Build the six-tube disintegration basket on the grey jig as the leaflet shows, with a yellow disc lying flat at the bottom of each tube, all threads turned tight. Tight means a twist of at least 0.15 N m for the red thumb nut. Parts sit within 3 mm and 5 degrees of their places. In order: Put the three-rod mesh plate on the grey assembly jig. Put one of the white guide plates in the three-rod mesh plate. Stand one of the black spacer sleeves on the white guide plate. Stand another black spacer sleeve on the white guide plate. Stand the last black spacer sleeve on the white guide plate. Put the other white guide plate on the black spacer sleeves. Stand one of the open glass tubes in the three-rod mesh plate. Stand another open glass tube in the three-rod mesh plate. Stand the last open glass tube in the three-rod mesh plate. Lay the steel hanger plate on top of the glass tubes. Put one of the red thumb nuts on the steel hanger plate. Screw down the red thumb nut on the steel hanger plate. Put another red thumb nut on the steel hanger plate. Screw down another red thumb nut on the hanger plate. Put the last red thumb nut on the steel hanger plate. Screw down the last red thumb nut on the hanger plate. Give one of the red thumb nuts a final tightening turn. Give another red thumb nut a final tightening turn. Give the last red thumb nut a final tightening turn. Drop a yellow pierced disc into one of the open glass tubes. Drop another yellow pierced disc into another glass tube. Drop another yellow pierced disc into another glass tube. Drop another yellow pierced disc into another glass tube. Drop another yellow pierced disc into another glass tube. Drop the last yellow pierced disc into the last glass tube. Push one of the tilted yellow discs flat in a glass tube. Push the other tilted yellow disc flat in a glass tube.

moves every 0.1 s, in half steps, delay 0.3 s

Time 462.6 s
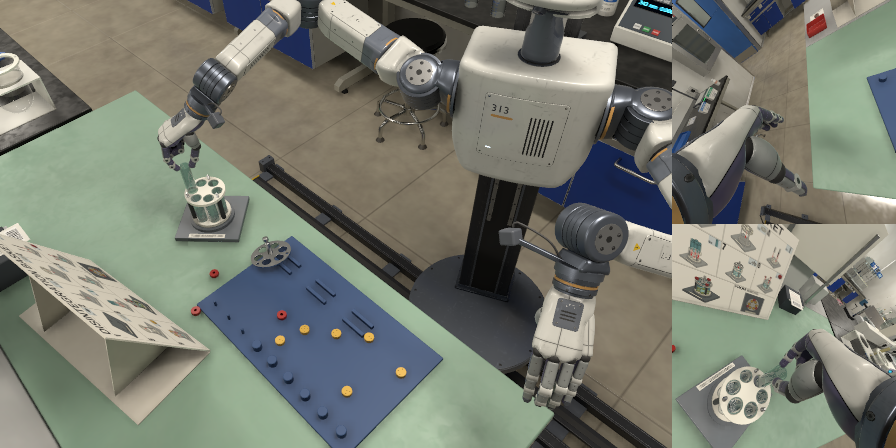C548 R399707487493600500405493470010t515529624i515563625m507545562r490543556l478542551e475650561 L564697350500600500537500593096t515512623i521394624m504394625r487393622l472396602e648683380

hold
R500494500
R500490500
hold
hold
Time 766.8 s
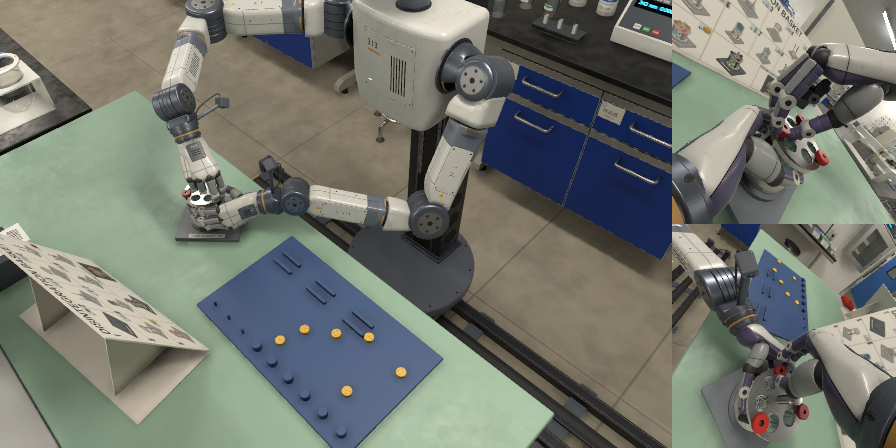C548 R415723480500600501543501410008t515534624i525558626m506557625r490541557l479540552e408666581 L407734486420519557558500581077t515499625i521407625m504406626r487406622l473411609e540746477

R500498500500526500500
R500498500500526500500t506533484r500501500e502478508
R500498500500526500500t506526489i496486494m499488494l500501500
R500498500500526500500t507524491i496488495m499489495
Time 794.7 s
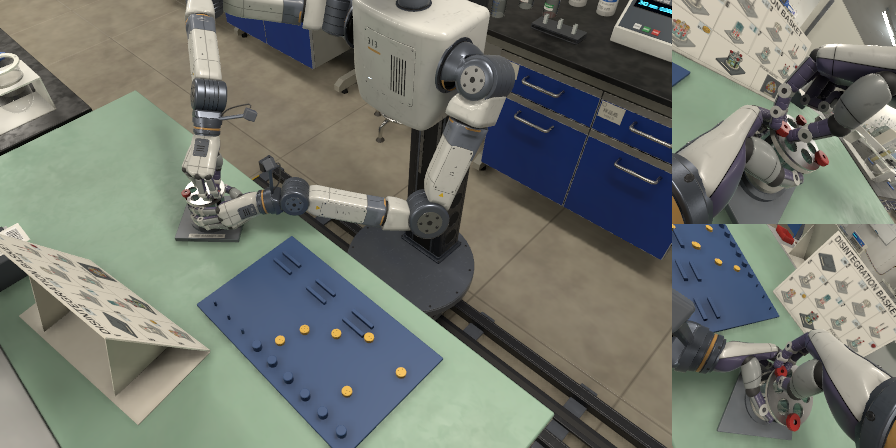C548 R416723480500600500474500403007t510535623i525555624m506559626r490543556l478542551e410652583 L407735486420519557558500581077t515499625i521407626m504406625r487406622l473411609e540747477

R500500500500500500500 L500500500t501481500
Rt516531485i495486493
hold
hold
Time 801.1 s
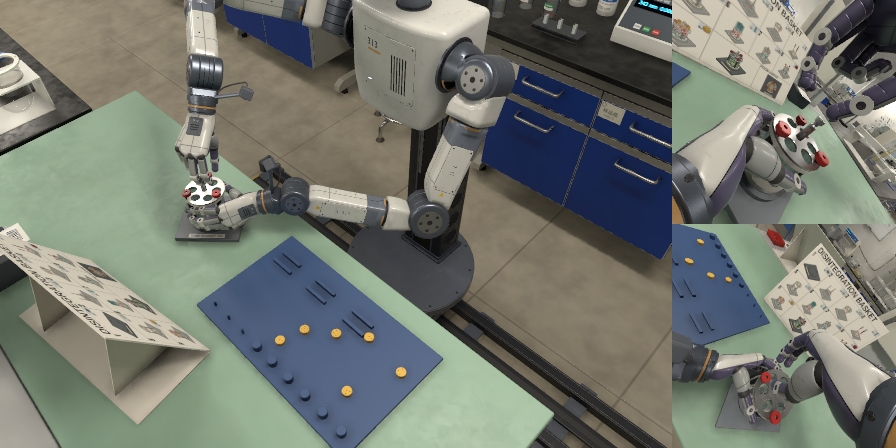C548 R416708480500600500471500404027t515525625i524568625m506568625r490540566l479539560e411647585 L407735486420519557558500581096t515511623i521397625m504394625r487394622l473402605e540747477

L551488462
L553486462
L553482462
L557472460
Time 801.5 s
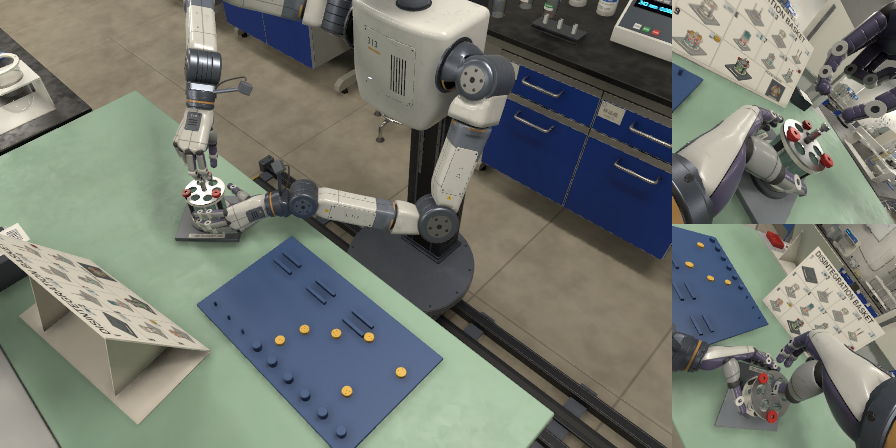C548 R416705480500600500471500404027t515525625i524568625m506568625r490540566l479539560e412645585 L414733481420519557558500582096t515512623i521394624m504393625r487394622l472396602e545747473

L562458454i500501500e556478438
L570448449498502498500e561470428
L578446447496502494500e567458421
L586448445487504482500
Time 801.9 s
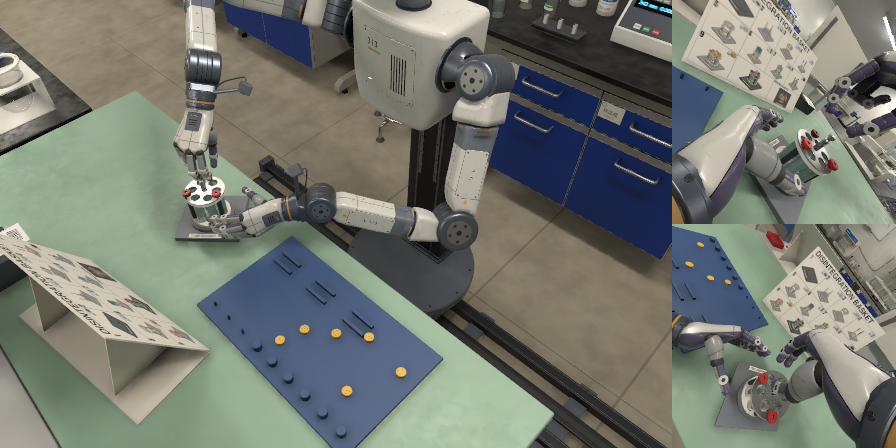C548 R416706480500600500471500404027t515525625i524568625m506568625r490540566l479539560e412645585 L425729474420519557558500582096t515512623i521394624m504393625r487394622l472395602e555747466

L592450445479506471500
L596452442473508463500
L596456442471508461500
L596456442469510461500
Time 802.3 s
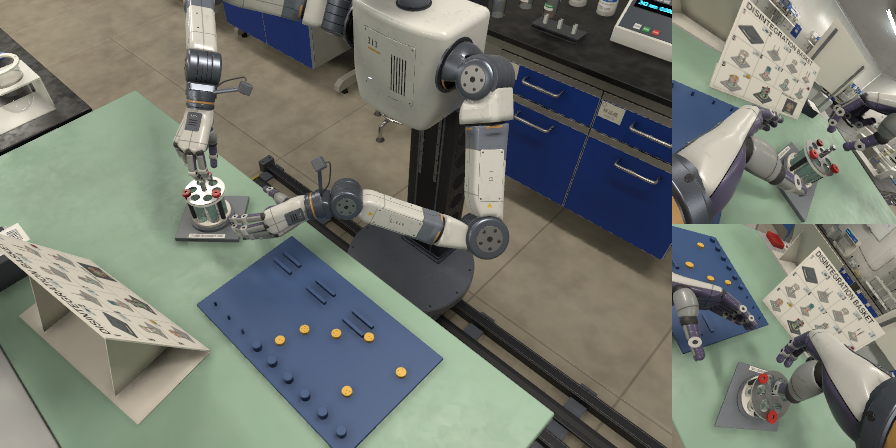C548 R416705480500600500471500404027t515525625i524568625m506568625r490540566l479539560e412645585 L440719463422528556559500581096t515512623i521395624m504393625r487394622l472395602e567739451

L598456444469510461500
L598456444469508463500
L598456444469508463500
L596456444467508463500
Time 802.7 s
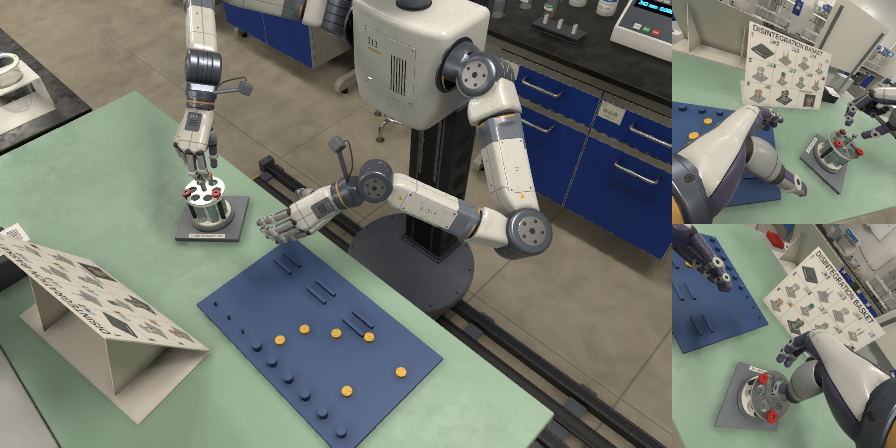C548 R416706480500600500471500404027t515525625i524568625m506568625r490540566l479539560e412645585 L460711452436557552563500578096t515512623i521395624m504393625r487394622l472395602e581718433

L596458444467508461500
L596458442467508463500
L596458444467508463500
L596460444467508463500
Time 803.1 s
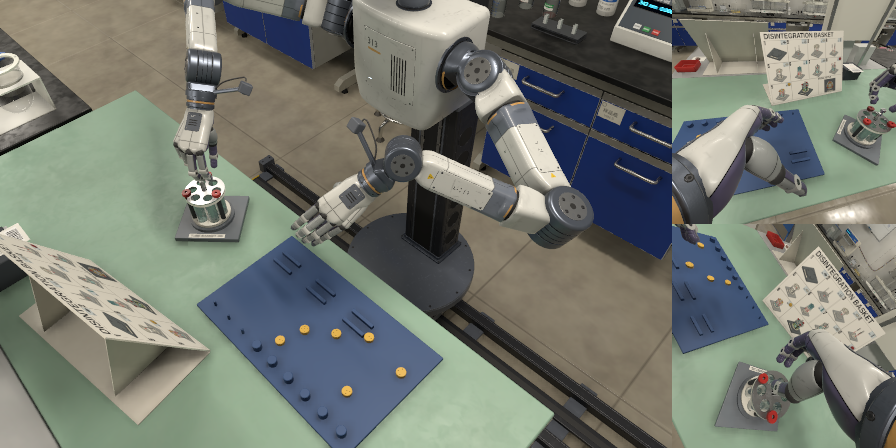C548 R416706480500600500471500404027t515525625i524568625m506568625r490540566l479539560e412645585 L480704441455580539566500575096t515512623i521395624m504393625r487394622l472395602e593699426

L596460446467508463500
L592462447467508467500
L584466453469508469500
L569474461475506475500
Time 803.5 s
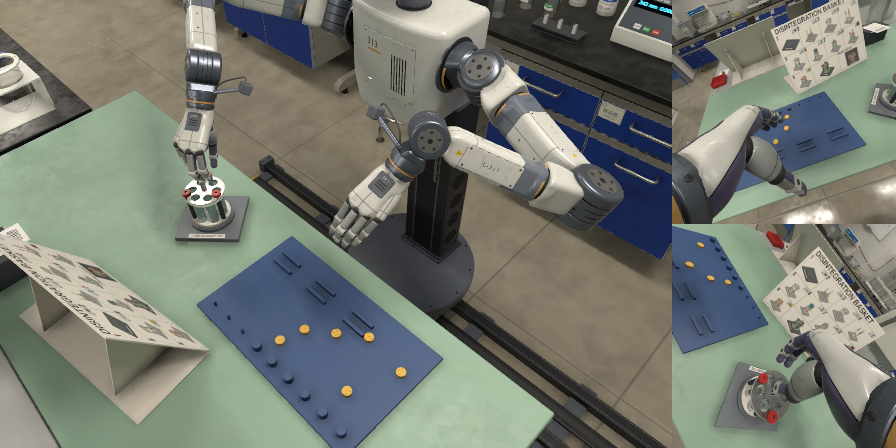C548 R416706480500600500471500404027t515525625i524568625m506568625r490540566l479539560e412645585 L502696428481597518570500571096t515512623i521395624m504393625r487394622l472395602e604683426

L547480474483504483500
L523490485490502490500
R500500500 L508496494
hold
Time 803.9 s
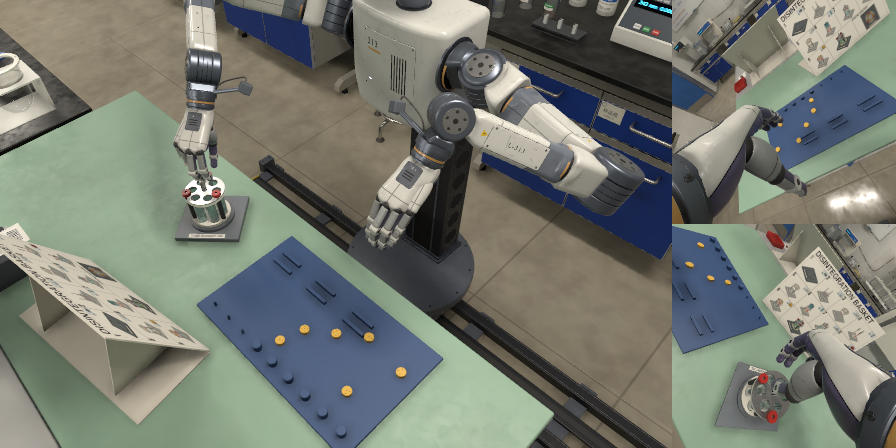C548 R416706480500600500471500404027t515525625i524568625m506568625r490540566l479539560e412645585 L516691421497600503573500568096t515512623i521395624m504393625r487394622l472395602e609678428

hold
hold
hold
hold
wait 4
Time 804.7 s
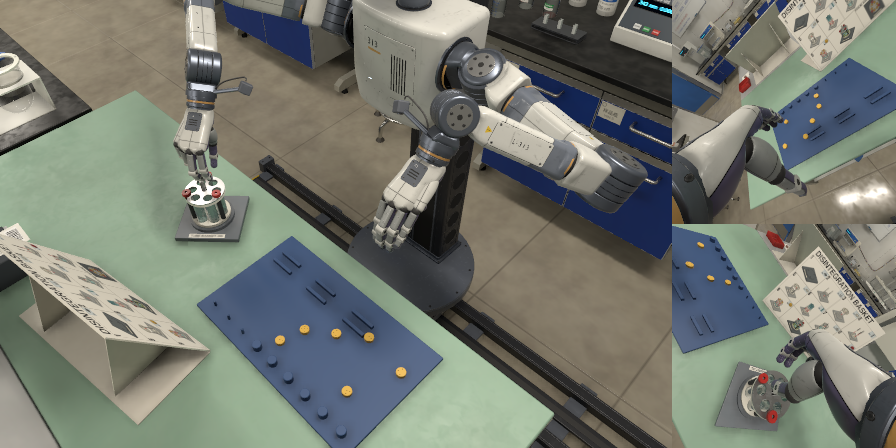C548 R416706480500600500471500404027t515525625i524568625m506568625r490540566l479539560e412645585 L517690419500600500574500568096t515512623i521395624m504393625r487394622l472395602e611677429

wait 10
B500506500
B500520500
B500535500
B499544500
B499541501
B500529501
